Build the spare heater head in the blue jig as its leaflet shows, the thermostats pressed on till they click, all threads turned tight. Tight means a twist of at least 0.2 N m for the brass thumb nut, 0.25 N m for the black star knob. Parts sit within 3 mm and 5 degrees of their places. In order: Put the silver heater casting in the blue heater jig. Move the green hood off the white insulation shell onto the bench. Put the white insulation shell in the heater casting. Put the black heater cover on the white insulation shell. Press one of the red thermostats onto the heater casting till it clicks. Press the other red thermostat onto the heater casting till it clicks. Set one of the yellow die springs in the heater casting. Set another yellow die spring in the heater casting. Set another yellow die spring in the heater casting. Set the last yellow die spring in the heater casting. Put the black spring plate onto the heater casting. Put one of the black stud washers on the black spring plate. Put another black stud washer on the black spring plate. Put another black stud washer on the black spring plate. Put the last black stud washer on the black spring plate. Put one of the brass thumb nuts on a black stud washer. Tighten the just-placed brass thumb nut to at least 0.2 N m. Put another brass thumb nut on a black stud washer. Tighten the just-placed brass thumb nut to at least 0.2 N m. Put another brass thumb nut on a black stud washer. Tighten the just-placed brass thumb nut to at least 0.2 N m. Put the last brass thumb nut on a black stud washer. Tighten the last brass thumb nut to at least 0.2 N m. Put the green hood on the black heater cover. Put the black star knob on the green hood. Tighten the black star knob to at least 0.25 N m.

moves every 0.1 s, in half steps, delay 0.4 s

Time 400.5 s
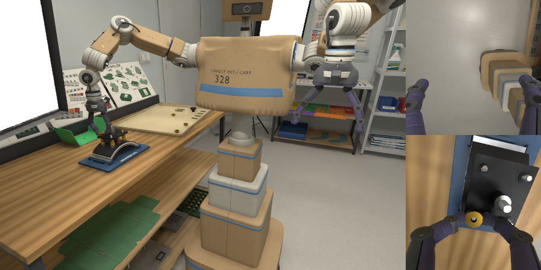C523 R389591481500600500596500471018t500483645i500518646e413490523 L578551389500600500410500543126t500575646i500426647e621471423

R503494500499526502500
R502496501500538500500
R502496501500542500500
R503494500500544500500
R503496500499544502500
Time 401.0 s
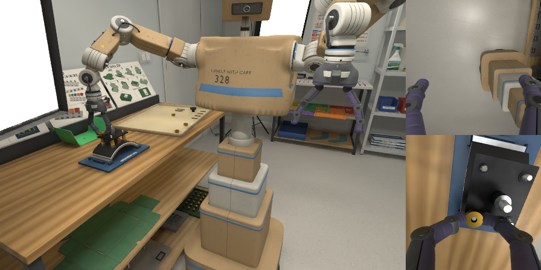C523 R389591481500600500594500466018t500483645i500518646e413490523 L578551389500600500410500543126t500575646i500426647e621471423

R502496501500544500500
R503494502500546500500
R502496501500538500500
R502496501500528500500
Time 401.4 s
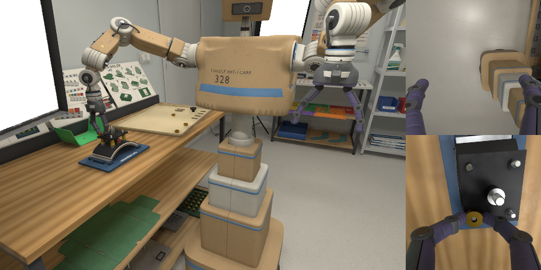C523 R389591481500600500578500437018t500483645i500518646e412491524 L578550389500600500410500543126t500575646i500426647e621471423

R503494502500520500500
R503494502500516500500
R503496500502516501500
R503496500500516503500
